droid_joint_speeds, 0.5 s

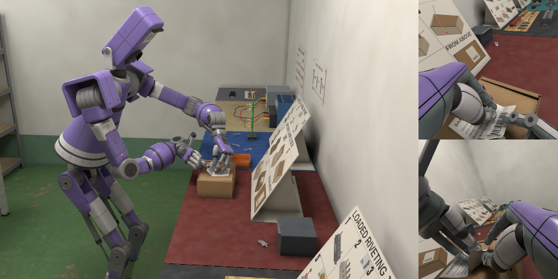R joints 40 -1 -59 92 -75 -108 135, 480 -45 918, 89 -22 -41, -4 -92 40, 3, tips 11 36 122, 16 64 126, 6 44 74, -10 40 66. L joints 83 26 -69 91 67 -52 30, 521 -62 914, -23 -34 -91, -82 57 -1, 0, tips 15 -41 125, 21 -51 126, 4 -50 125, -12 -47 119. Torso joints 446. Base. Camera 894 -1582 1586, -24 91 -33, 97 26 0

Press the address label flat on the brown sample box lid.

[0.00, 0.00, 0.00, 0.00, 0.00, 0.00, 0.00, 0.88, 0.000, 0.016, -0.001, 0.001, -0.007, -0.001, 0.000, 0.000, -0.004, 0.000, 0.001, -0.003, 0.00, 0.00, 0.00, 0.00, 0.00, 0.00, 0.00, 1.00, 0.000, 0.000, 0.000, 0.000, 0.000, 0.000, 0.000, 0.000, 0.000, 0.000, 0.000, 0.000, 0.000, 0.000, 0.000, 0.000]
